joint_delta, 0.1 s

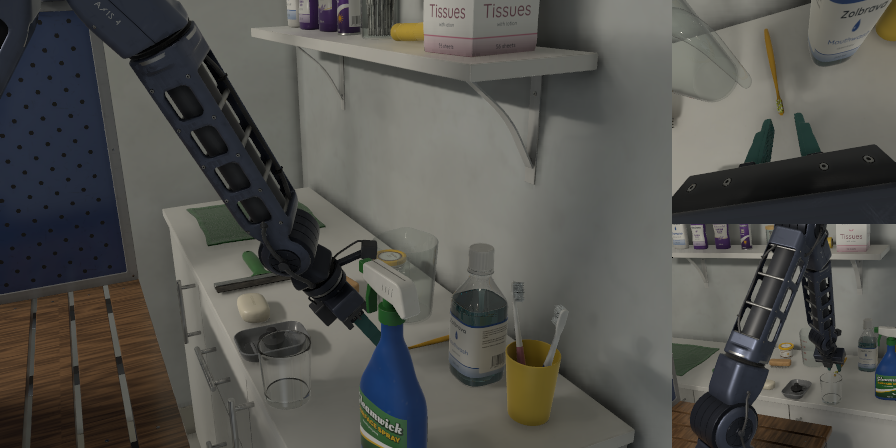R joints -63 30 21 126 22 -10 145, 228 597 54, 0 58 -81, 100 0 1, 30. Camera 1078 203 586, -87 35 -34, 38 92 -3

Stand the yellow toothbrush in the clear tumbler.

R579565601496443368510500
